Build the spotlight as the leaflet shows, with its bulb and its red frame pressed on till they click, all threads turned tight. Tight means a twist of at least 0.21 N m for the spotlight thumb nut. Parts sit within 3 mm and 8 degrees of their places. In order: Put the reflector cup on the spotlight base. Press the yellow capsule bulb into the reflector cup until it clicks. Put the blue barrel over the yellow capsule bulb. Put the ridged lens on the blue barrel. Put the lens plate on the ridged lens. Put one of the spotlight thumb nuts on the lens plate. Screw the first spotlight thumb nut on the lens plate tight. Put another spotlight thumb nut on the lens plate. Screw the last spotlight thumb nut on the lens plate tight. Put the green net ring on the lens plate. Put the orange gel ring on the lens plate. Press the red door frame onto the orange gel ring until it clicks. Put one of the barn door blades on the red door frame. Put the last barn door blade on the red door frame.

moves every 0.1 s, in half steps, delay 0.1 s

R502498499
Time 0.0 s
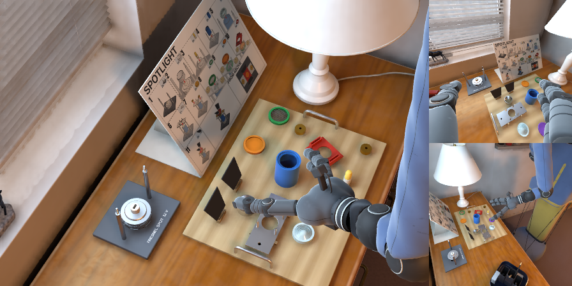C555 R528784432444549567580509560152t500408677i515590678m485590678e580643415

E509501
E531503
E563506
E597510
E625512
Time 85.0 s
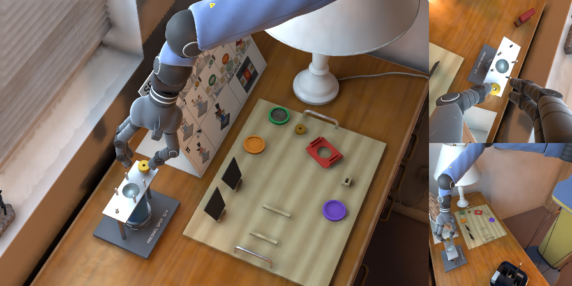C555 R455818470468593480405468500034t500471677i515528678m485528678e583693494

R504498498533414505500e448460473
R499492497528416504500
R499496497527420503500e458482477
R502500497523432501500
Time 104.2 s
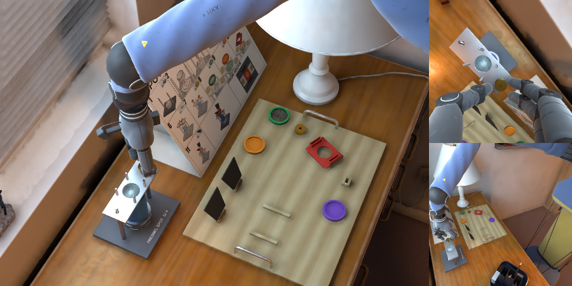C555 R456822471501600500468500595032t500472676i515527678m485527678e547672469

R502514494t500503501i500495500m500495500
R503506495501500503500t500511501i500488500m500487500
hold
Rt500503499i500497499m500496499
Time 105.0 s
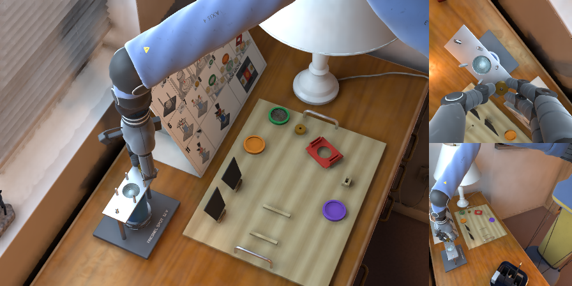C555 R456826471499600500468500595017t500479676i515519678m485518677e547674470

R501494498500522500500i500484494m500485495
R499494497500542500500
R499494497501558498500
R499494497500570500500e510552514
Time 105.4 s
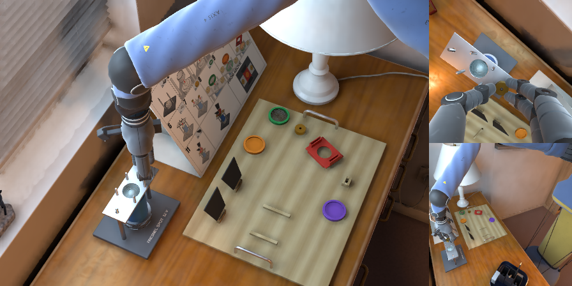C555 R456826471500600500490500600017t500479676i515519678m485518678e548676471

R499494497500576500500e517558521
R501494498500578500500
R499494497500576500500
R499494497500576500500
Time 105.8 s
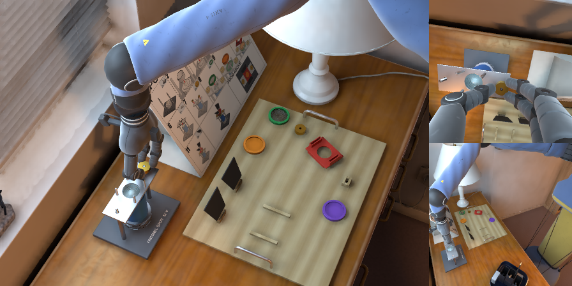C555 R456826471500600500537500593017t500479676i515519678m485518678e552685475

R499494497500578500500
R500494500500578500500
R500494500501578498500
R501494498501578498500
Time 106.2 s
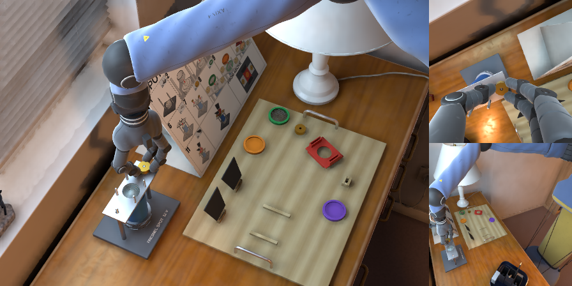C555 R455826471500600500585500553017t500479676i515519678m485518678e554691476

R501494498502576501500e497520501
R501494498502576501500t500515495i500488496m500489496
R500492500500576500500
R500494500500574500500t500513495i500489496m500490496
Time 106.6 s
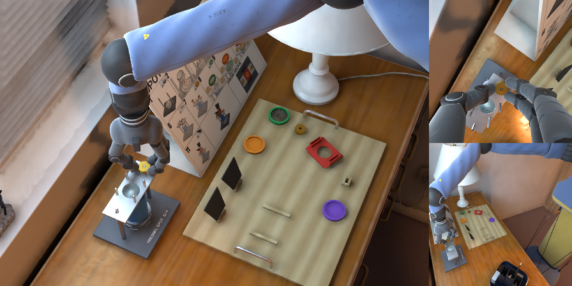C555 R455826471500600500600500507016t500479676i515519678m485518678e555695477

R503494499500568500500t500515493i500487495m500488495
R503496499500552500500t500517492i500486494m500486494e495518497
R501494498501534498500t500520492i500484494m500484494
R502494497501518498500i500485494
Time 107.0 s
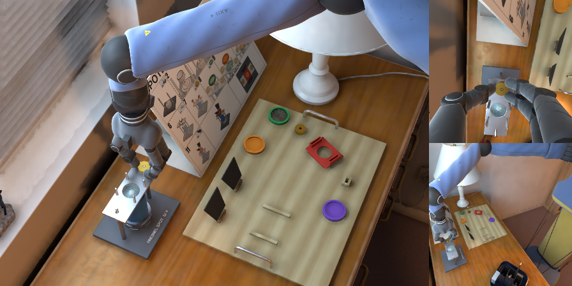C555 R455826471500600500592500461016t500479676i515518678m485519678e557699478

Rt500519492
Ri500487495
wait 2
R501494496500506500500
R501494496500516500500
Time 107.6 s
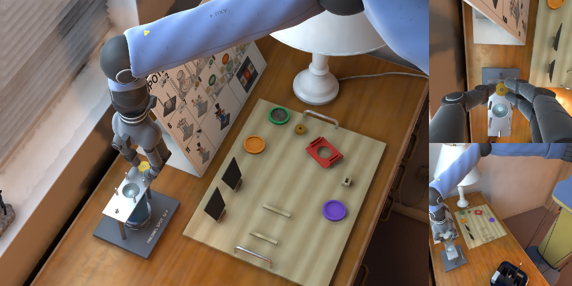C555 R455825472500600500589500454016t500480676i515517677m485519678e556699478

R501494496502528501500
R501494496502536501500
R499496494500532500500m500481492
R500496493500522500500
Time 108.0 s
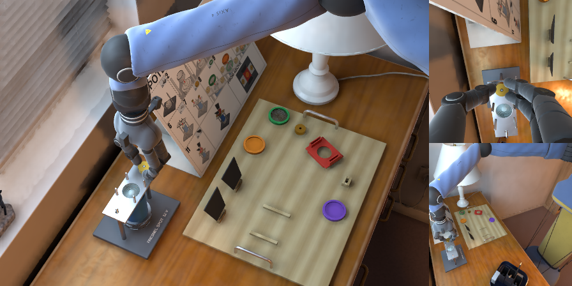C555 R455825472500600501579500439015t500480676i515515677m485521679e557701479

R498496492500512500500
hold
hold
Rt500514495i500492497m500485495
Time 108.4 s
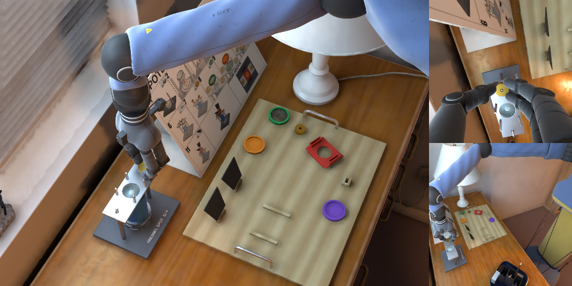C555 R456825472500600500573500431015t500480675i515515677m485521678e558702479

Rt500505498i500497499m500495498
Rt500499500i500501500m500501500
Rt500498500i500502500m500502500
Rt500497500i500503500m500503500
Rt500496500i500504500m500504500
Rt500494500i500509500
Rt500496501i500509500
Ri500508500
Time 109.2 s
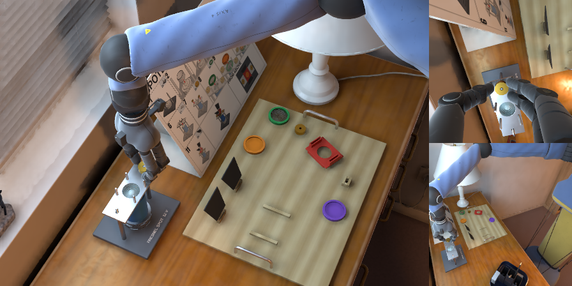C555 R455825471500600500572500431026t500475676i515521678m485526679e557702478

Ri500503500m500500499
Ri500499500
hold
hold
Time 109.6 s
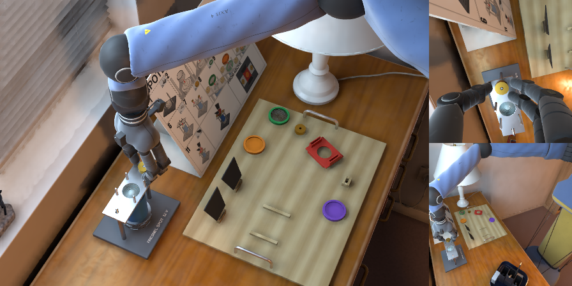C555 R455825471500600500572500431032t500472677i515528678m485526678e557702478

R502496497500492500500t500499500i500500501m500501500
R502496497500480500500i500501500
R502496497500462500500
R502496497500446500500
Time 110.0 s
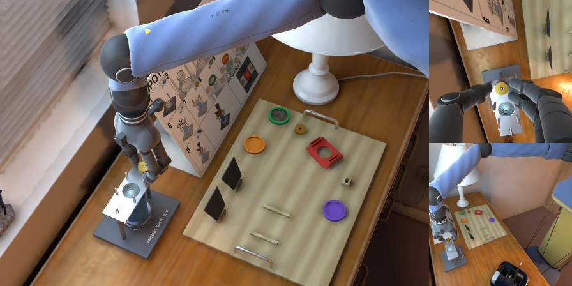C555 R455825471500600500577500436032t500472677i515527678m485527678e557701478

R502496497500432500500e487482491
R502498497500424500500
R502496497500426500500
R502498497500436500500
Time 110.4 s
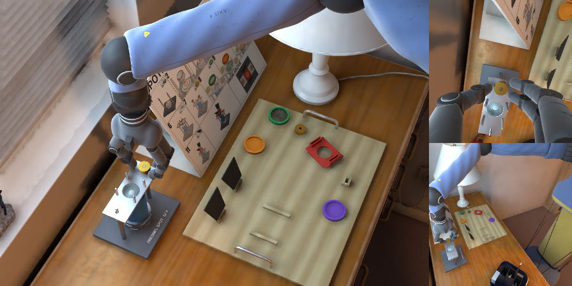C555 R455825471500600500597500477033t500471677i515527678m485527678e556697478

R501496498499454502500
R501496498499472502500t500505500i500496500m500496500
R502496497500488500500t500512500i500489500m500488500
Rt500512500i500489500
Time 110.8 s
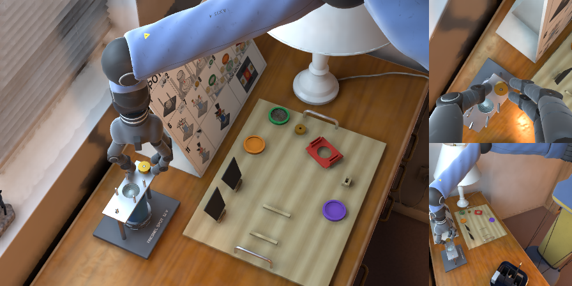C555 R455825471500600500599500513032t500472677i515527678m485527678e555694477

Rt500502499i500499500m500499500
R504498498500500500500t500508496i500497498m500497498
Rt500516492i500491495m500491495
Rt500522490i500486494m500486494
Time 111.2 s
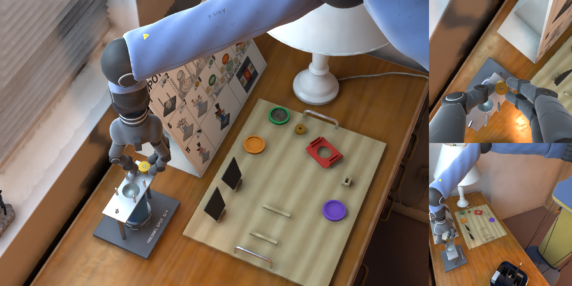C555 R455825471500600500599500515020t500478677i515521678m485520678e555694477

R504496498500508500500
R503494499502518501500t500522491i500485495m500486495
R503494499502534501500
R503494499500546500500
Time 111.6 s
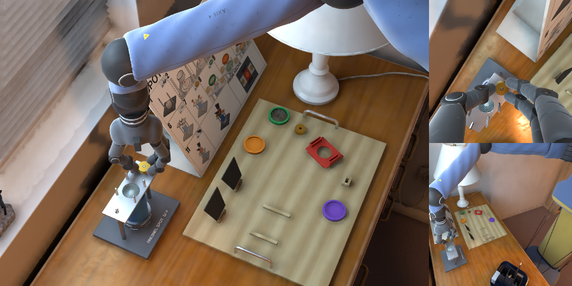C555 R455826471500600500599500511016t500479676i515519677m485518677e555695477

R503494499500554500500i500486495
R502496497500558500500e493516496
R502496497501558498500i500489496m500484494
R502494494501554498500
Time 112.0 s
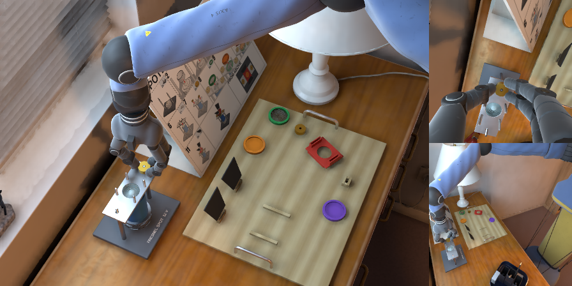C555 R455826472500600500597500474016t500480676i515516676m485520677e557697478

R502496494500542500500
R502496494500528500500
R502496494500516500500
R500496493
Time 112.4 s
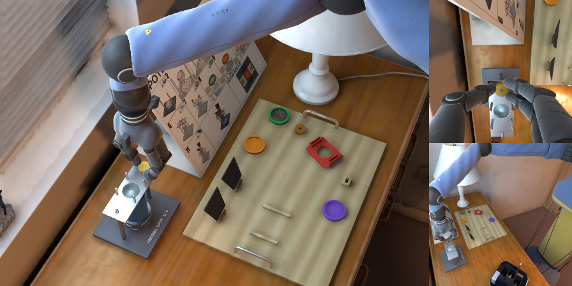C555 R455826472500600500585500448016t500480676i515515676m485521677e557700478

Ri500492496m500481493
hold
Rt500517493i500494497m500486495
Rt500506498i500498499m500495498
Rt500499500i500501500m500501500
Rt500498500i500502500m500502500
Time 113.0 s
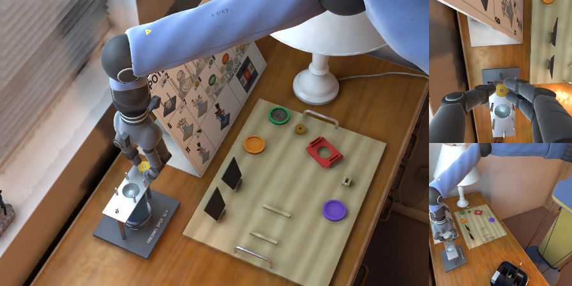C555 R455826472500600500584500446017t500479676i515516676m485521677e557700478

Rt500497500i500503500m500503500
Rt500497500i500503500m500504500
Ri500503500m500502500
R499496497
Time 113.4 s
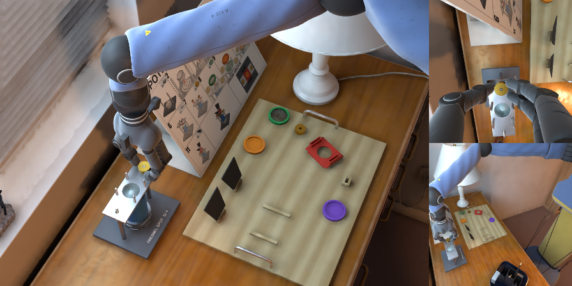C555 R455826471500600500584500445025t500475676i515520677m485525678e557700478

hold
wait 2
R502484497i500499500
R507474500
R530474512507492500500i500502500
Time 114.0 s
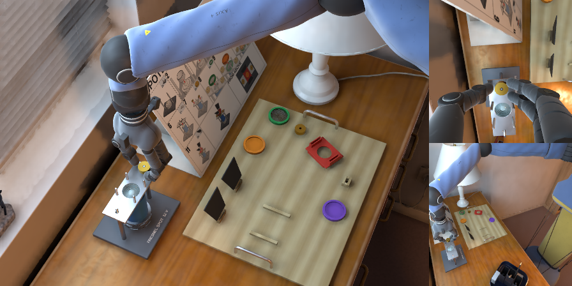C555 R455825471500600500583500445026t500474676i515521677m485525678e557700478

R559486527516484498500t500496500i500507501m500503500
R587500538523478498500i500508501m500504500
R604514546525474498500t500496500
R612522552528470494500
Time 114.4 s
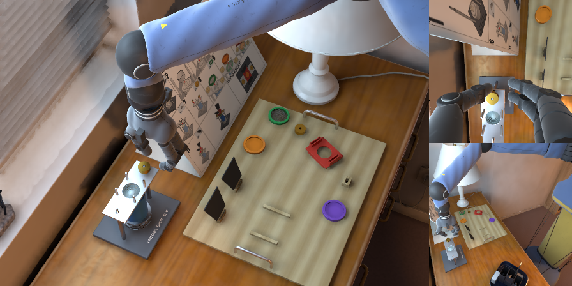C555 R466822477500600510588505453032t500472676i515526677m485527678e566695484

R612526552529470492500
R611528549527470491500e557494530
R613530550528472490500
R614528553529472488500
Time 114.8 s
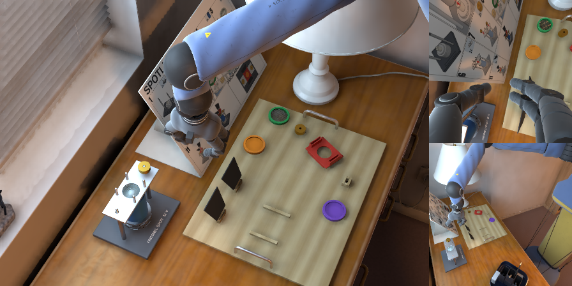C555 R489828489499596529596508475036t500470676i515528678m485529678e580693492

R614526553530474486500
R615530551529474485500
R613530550529474485500e542510513
R614532553528476483500e547522516
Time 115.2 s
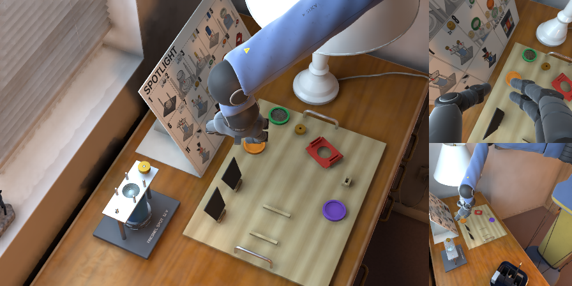C555 R513835501500588548600503496037t500470676i515528678m485529678e592694497

R612530552529476481500e555544514
R611534549529478481500
R603530548528480483500
R586530540523482484500e542542506
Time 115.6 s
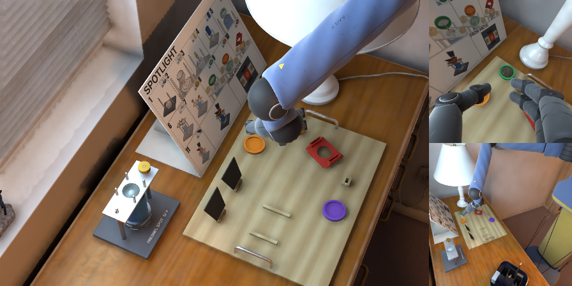C555 R536842513500576565599489513037t500470676i515528678m485529678e603700501

R570530529518486488500e553552506
R542528516512494493500e538550503
R518524505507498497500e517538499
R501514498e506522499
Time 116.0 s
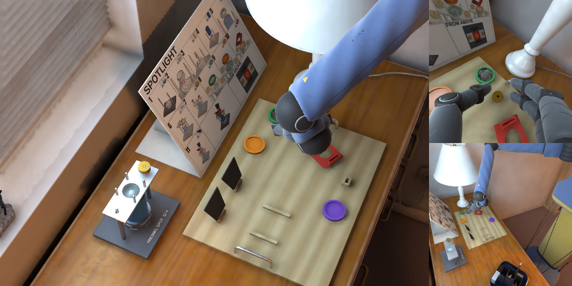C555 R550847520500568573595478520037t500470676i515528678m485529678e612709502

hold
hold
hold
R502496497
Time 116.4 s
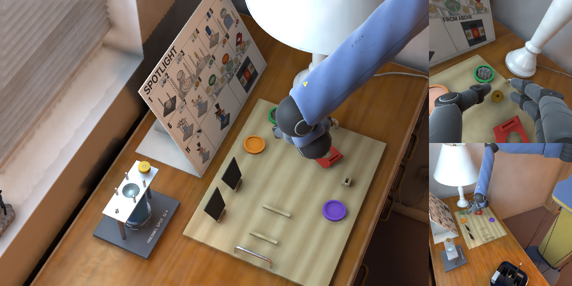C555 R551850520500567574595477520037t500470676i515528678m485529678e612711501

hold
R501500496
R501508496
R502516497
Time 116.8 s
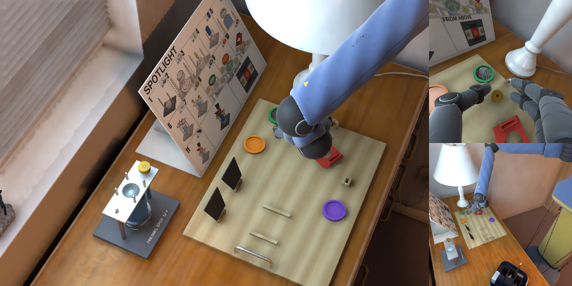C555 R551851520500567574595477520037t500470676i515528678m485529678e612712501

R501520498e504520498
R501520498e514524500
R502518497e517526499
R502510497
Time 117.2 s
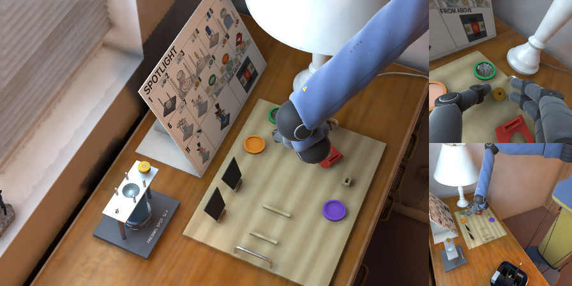C555 R551855520500567574595477520037t500470676i515528678m485529678e612715501

hold
Rt500507500i500493500m500493500
Rt500511500i500489500m500489500
Ri500489500m500489500
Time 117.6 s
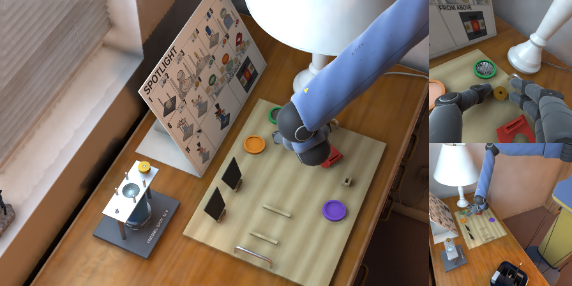C555 R551857520500567575595478520034t500471676i515528678m485528678e613717501

Rt500500501i500499500m500499500
Rt500501499i500501499m500499499
Rt500503498i500501499m500497498
R501492498
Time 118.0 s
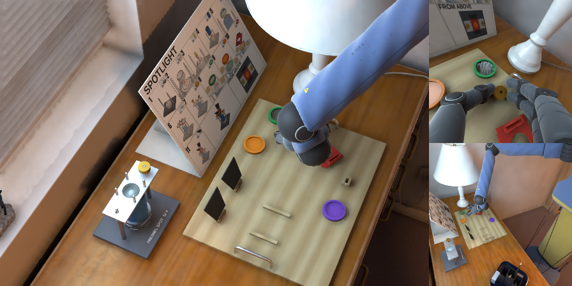C555 R551857520500567574595477520022t500478676i515520678m485524678e613717501

R501480498t500505499i500497500m500494499
R499468497t500502499i500499500m500496499
R501464496t500501500m500497499
R501470496
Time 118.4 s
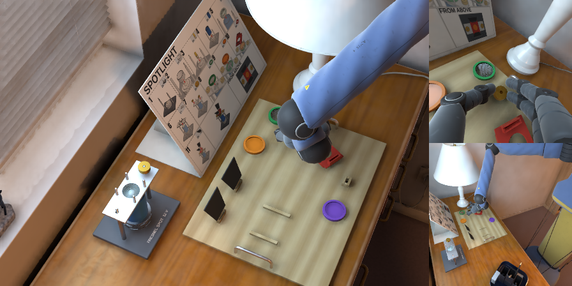C555 R551855521500567574595477520020t500479676i515519677m485523678e614716501

Rm500497499
hold
hold
R492492490498498499500
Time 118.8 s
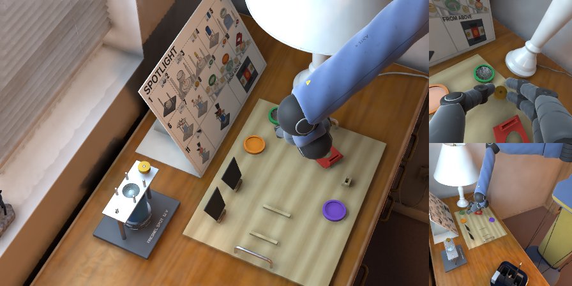C555 R551851520500567574595477520021t500478676i515519677m485523678e615714502

R480486482497494498500
R459476468494488498500
R439468455492482497500
R420458443491474496500
